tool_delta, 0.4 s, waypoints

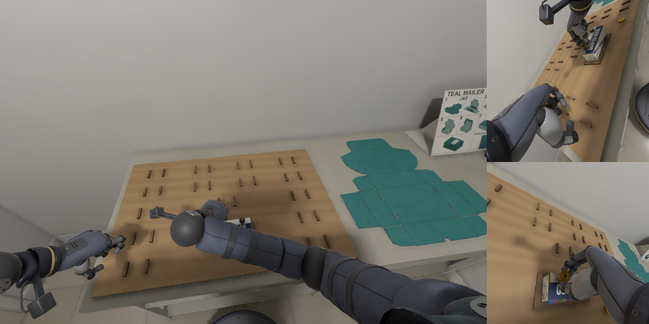R -100 597 286, 0 100 0, 31 0 95, 17, tips 14 30 124, 24 63 126, 6 60 125, -10 42 56, -22 41 51. L -355 564 165, 0 100 0, -53 0 -85, 18, tips 17 -24 106, 17 -70 108, 6 -44 74, -10 -41 66, -21 -39 60. Base. Camera 1550, 0 73 68, 100 0 0

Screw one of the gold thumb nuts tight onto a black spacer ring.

R501500501500500497511t500493500i500507500m500508500r500500501l500500501 L499500500500500498501t499500500i500499501m500500500r500500500l500500500 B500500501
